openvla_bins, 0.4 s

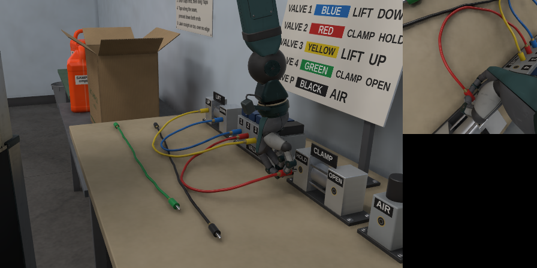R 181 89 881, 47 85 -23, -29 40 87, 2, tips 18 34 106, 18 57 108, 7 45 62. Base. Camera 406, 1 -95 -32

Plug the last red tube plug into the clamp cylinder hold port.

128 128 128 128 128 128 0 128 128 128 128 128 128 128 128 128 128 128 128
